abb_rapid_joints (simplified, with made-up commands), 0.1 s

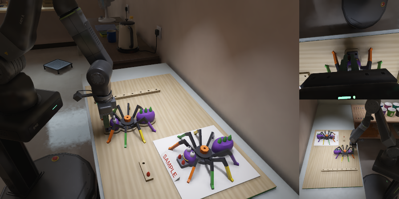R joints -10 43 111 0 26 -20, 437 4 860, 0 0 -100, -51 86 0, 10. Torso joints 503. Base. Camera 708 -548 1399, -14 81 -57, 98 19 2
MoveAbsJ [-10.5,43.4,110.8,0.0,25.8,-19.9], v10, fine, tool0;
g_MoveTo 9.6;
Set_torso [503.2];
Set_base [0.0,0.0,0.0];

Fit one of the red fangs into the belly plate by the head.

MoveAbsJ [-10.3,44.0,110.8,0.0,25.2,-20.1], v30, fine, tool0;
g_MoveTo 0.0;
Set_base [-0.2,0.1,0.0];
